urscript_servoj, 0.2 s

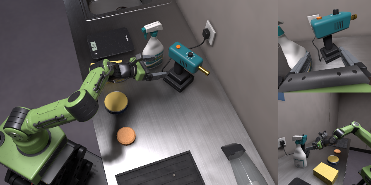R joints -106 -55 -101 105 46 -35 157, 517 -344 1047, 75 -55 -36, -59 -81 1, 94. Torso joints 169. Camera -227 -671 2091, 47 27 -84, 47 -88 -1
servoj([-1.8475, -0.9684, -1.7672, 1.8303, 0.7984, -0.6106, 2.7468])
rq_move(1)
set_torso([0.169])

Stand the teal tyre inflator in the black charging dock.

servoj([-1.8129, -0.9608, -1.7459, 1.8632, 0.7716, -0.5961, 2.7337])
